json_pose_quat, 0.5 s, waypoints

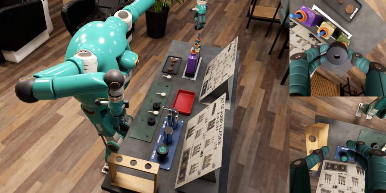R 269 -434 1092, 0 0 -100, -26 97 0, 36, tips 0 -27 145, 12 26 147, -12 26 147. L 448 513 1099, 1 -3 -100, -55 84 -3, 34, tips 0 26 145, 12 -24 146, -12 -26 146. Base. Camera 572 -1028 1866, -22 69 -69, 95 31 0
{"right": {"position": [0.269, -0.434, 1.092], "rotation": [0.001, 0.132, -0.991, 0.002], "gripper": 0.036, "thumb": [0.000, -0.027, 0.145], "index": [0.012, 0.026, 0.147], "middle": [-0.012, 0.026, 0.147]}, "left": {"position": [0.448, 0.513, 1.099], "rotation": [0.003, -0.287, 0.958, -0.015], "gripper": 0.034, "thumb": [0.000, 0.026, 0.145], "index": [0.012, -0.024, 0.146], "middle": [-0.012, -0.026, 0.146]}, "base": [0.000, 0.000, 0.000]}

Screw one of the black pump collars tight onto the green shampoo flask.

{"right": {"index": [0.012, 0.026, 0.146]}, "left": {"position": [0.471, 0.562, 1.091], "rotation": [0.010, -0.485, 0.874, -0.012], "gripper": 0.019, "thumb": [0.000, 0.008, 0.139], "index": [0.012, -0.009, 0.141], "middle": [-0.012, -0.010, 0.141]}}
